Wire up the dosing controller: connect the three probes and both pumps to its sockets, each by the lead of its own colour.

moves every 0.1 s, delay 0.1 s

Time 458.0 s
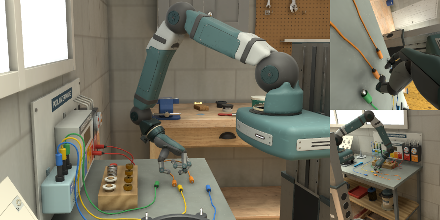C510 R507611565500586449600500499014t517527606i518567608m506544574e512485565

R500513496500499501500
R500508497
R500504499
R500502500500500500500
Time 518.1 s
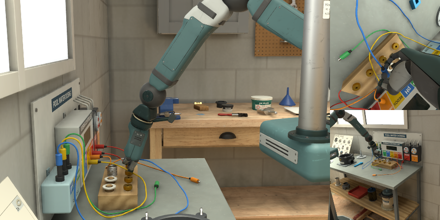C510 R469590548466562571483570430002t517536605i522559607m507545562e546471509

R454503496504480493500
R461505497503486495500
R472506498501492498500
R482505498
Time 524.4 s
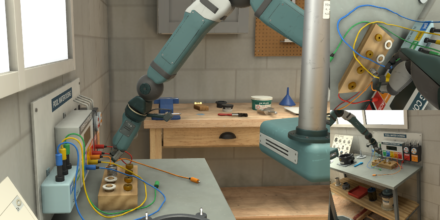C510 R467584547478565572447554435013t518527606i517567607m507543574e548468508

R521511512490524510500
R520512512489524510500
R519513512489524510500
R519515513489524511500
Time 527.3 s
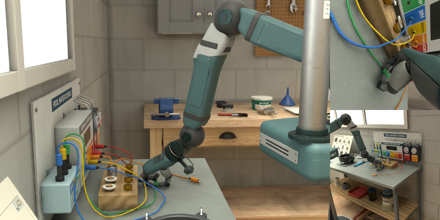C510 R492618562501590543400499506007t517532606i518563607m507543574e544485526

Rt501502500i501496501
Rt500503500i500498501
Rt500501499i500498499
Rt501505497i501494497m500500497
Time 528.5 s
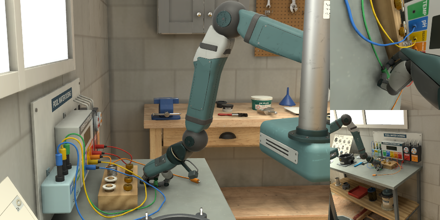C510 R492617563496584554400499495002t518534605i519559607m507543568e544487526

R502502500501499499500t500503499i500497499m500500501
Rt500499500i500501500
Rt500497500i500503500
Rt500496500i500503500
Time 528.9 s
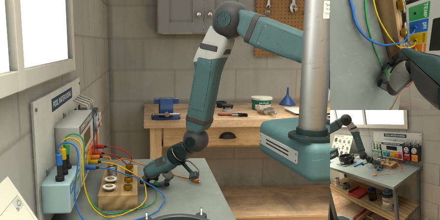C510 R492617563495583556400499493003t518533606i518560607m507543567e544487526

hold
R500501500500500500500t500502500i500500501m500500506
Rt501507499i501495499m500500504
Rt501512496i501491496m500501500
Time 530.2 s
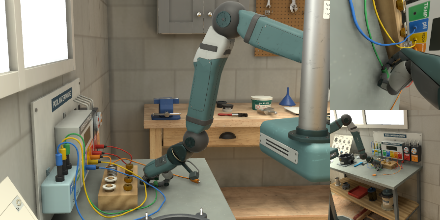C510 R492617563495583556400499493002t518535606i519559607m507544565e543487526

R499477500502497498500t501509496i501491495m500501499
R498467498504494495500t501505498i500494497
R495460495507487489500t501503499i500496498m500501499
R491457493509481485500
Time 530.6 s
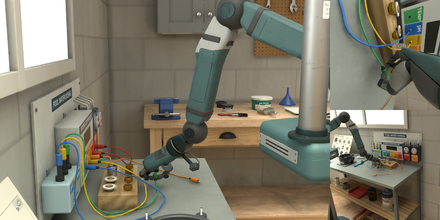C510 R491609562496582558401503489002t518535606i519559607m507544563e546479523

R487462489511478484500t501505498i501495498
R484469486511477484500t500504498i500496498
R481477484510476485500t500506497i501494497
R478483482510475485500t500504498i501496498
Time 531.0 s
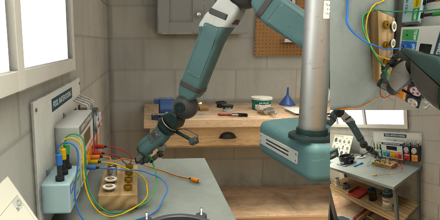C510 R487594559494574567409524466003t518534606i519559607m507545562e552467515

R477488481510475486500t500505497i501494497
R477492480509475487500t501507497i501493496
R476495480509474487500t501508496i501492495
R475497479509474488500t501509496i502491495
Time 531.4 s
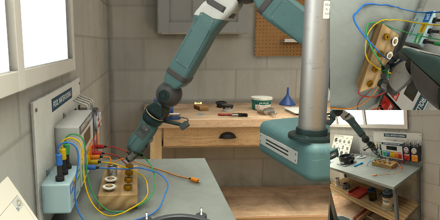C510 R478587552483566573434548442003t518534606i518559607m507545562e551466510

R474498479508474488500t501511495i502490495
R472500479508474488500i502489494
R469503480508473489500t501512494i502488494
R467507480507473490500
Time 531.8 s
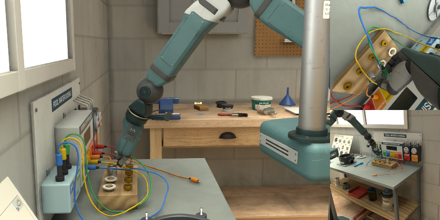C510 R465586542465561571474567430003t518534606i518559607m507545562e546469506

R468511482506477492500
R471514484504482494500
R477513489502490497500
R484511493501495499500
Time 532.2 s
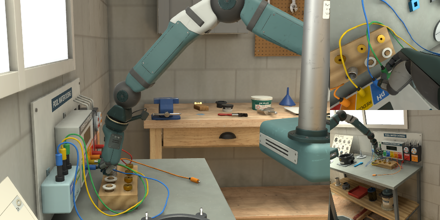C510 R453589536451560563503574432002t518534606i518559607m507545562e538479503

R493506496t501510495i502490494
Rt500506497i501493496
Rt500505498i501495497
hold
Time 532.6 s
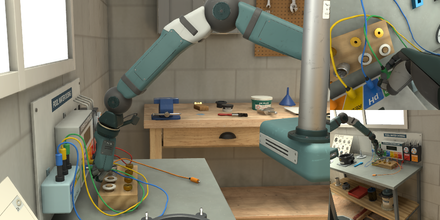C510 R447593533448560561509575434003t518534606i518559607m507545562e535483502

R500500500499501500500
R500503501498504497500
R499506501496506495500
R498506500497505496500
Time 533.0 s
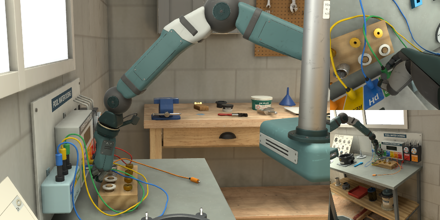C510 R447593533450562561509574433003t517534606i518559607m507545562e535484502

R498505500
R498503500
R497501500
R496501499
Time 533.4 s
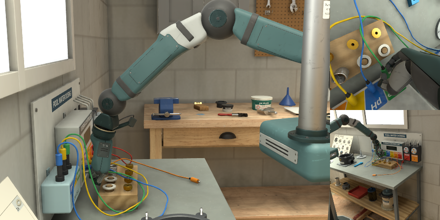C510 R446596533455565562509572431003t517534606i518559607m507545562e533488503

R496501499
R496500500500499499500
R496498500500498499500
R497499500
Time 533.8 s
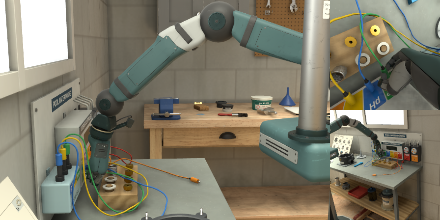C510 R445596533455565561509571431003t517534606i518559607m507545562e533490502

Rt500506498i501493497
R499499501500500500500t501508497i502492496
R499499501t501509496i502491495
Rt501510495i502489494
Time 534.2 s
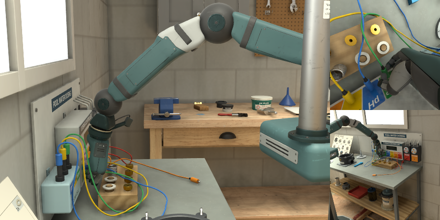C510 R444596533455565561511571431003t518534606i518559607m507545562e532490502

R499500500t501514493i502486492m500500501
R497500500501500503500t503523486i505479485m500500502
R495500500501500505500t504527481i505475480m500500501
R495499500501499503500
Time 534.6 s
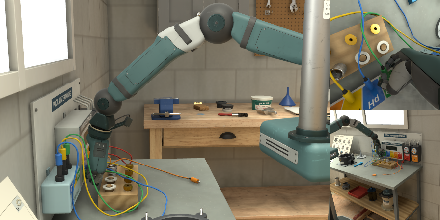C510 R444596533454565561510572431002t518535606i520559607m507545563e532490502

R493497500501498499500t504527481i506474480
R493496500500497498500m500500499
R491497500500497498500i506474479
R491497501500497498500
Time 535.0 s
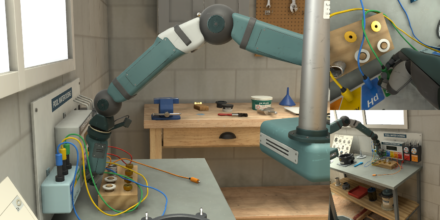C510 R443596533453564560511572432001t518536606i519559608m507545563e532491503

R491496501500497498500
hold
R492497501
hold
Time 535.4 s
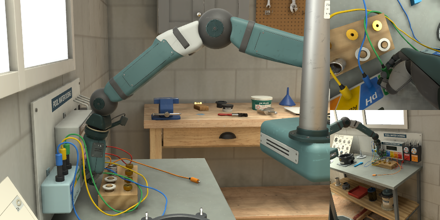C510 R442596533453566559516572433000t520537605i519560608m507545563e531493503

hold
R496498500500504505500
R500499498499507508500
R501499498499507507500
R502499499499504504500
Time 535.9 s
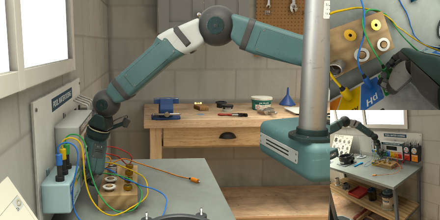C510 R442596533452563561509573432000t519537605i518559608m507545563e532491502

R502499499500502502500
hold
hold
Rt503521486i505479486
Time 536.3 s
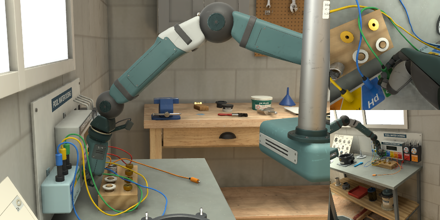C510 R442596533452562562504572431000t519537605i518560608m507545563e532490502

R502498498t501508496i502492496
R504494495t500499500i500501500
R508490491500499500500t500497500i500503500
R518485490499501501500t500495500i499504499
R528481492499504502500t500491501i499507499m500499505
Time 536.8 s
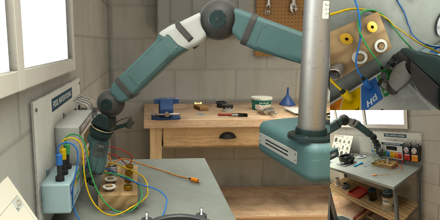C510 R444595531452562562504572431003t518535606i518561608m507545563e533487501

R539482498497511504500t499493501i499505499m500499506
R546485504494518505500t499496500m500500506
R550489509493523507500m499500506
R550491511492526508500m499500506
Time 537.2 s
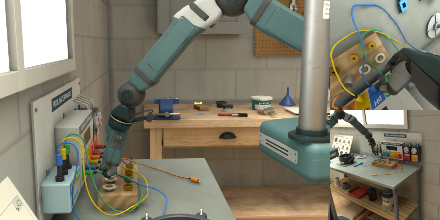C510 R459587530458562566490569428013t518527607i517567607m507544568e542472500

R549494512491527509500
R546495512491527509500m500500502
R544495513491526509500
R543495513491526509500
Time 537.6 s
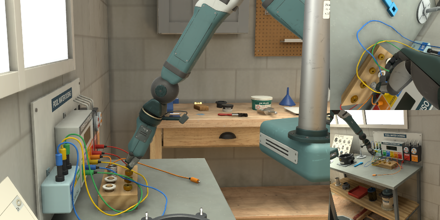C510 R480585535476567571454556431014t517527606i517568607m506544574e553461502

R543496513491526509500
R542496513491526509500
R543495514491526510500
R544495514491526510500
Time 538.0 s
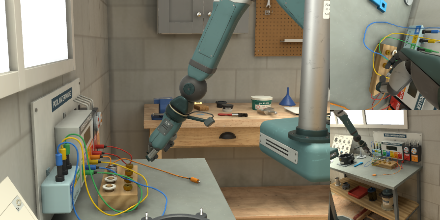C510 R498583539492574567425540447014t517527606i517568607m506544574e562454504

R546496514491526510500
R546496515492525510500
R543496514494523509500
R539496513495519507500
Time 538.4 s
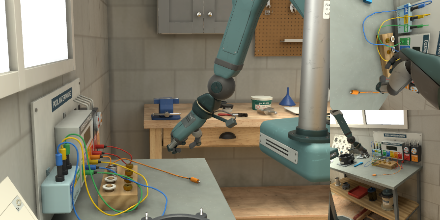C510 R517581544504582557405521476014t517527606i517568607m506544574e571449506

R531497511497513504500
R523498508499508502500
R512499505
hold
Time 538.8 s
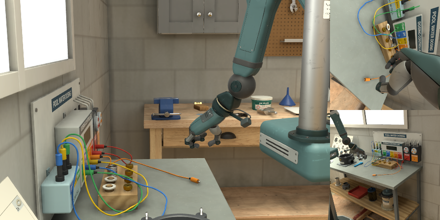C510 R530580548509585552401513495014t517527606i517568607m506544574e577447508

R501500502
R501500501
hold
hold
B502500499
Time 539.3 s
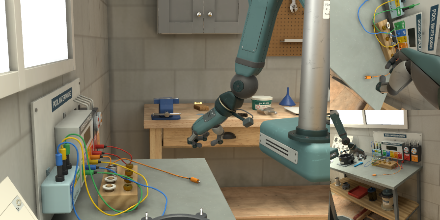C510 R531580548509585552401513496014t517527606i517568607m506544574e578447508

B507500495
B515500489
B524500483
B532499478
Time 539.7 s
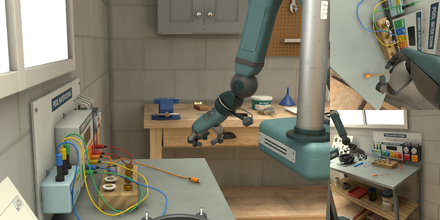C510 R532580552510585552401513498014t517527606i517568607m506544574e578446511

B539499472
B546499468
B552498464
B558498459
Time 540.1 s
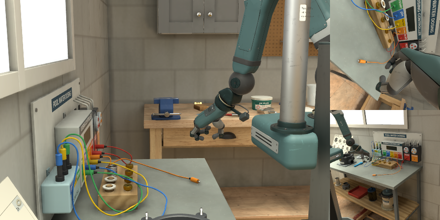C510 R536580573514585551401513505014t517527606i517568607m506544574e579447529

R501500502 B563497457
B567497455
B570497453
B573497452
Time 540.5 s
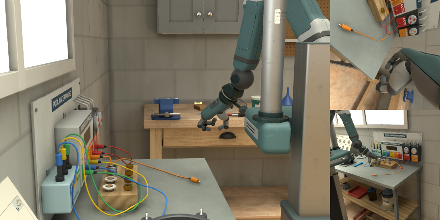C510 R546580608520585549402513518014t517527606i517568607m506544574e583446558

B574497449
B575496448
B574496449
R501500500500500500500 B573497452
